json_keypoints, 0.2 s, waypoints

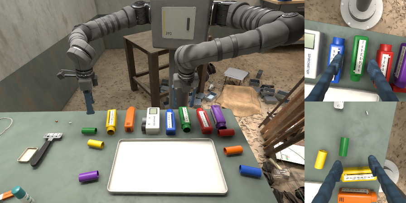R 602 -279 136, 3 -15 -99, -82 -57 6, 60. L 439 113 112, -17 -6 -98, -31 95 -1, 59. Camera 1073 225 609, -74 -31 -60, -35 94 -6
{"right": {"points": [598.6, -261.4, 254.3, 635.3, -256.3, 133.4, 569.6, -301.5, 138.0]}, "left": {"points": [459.0, 121.0, 230.3, 426.6, 151.0, 111.9, 451.0, 75.9, 112.5]}}

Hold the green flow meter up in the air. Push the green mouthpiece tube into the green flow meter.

{"right": {"points": [635.5, -255.8, 219.5, 680.4, -266.9, 101.7, 604.2, -291.1, 102.1]}, "left": {"points": [449.3, 131.2, 200.8, 412.8, 159.6, 83.3, 439.3, 85.3, 83.6]}}
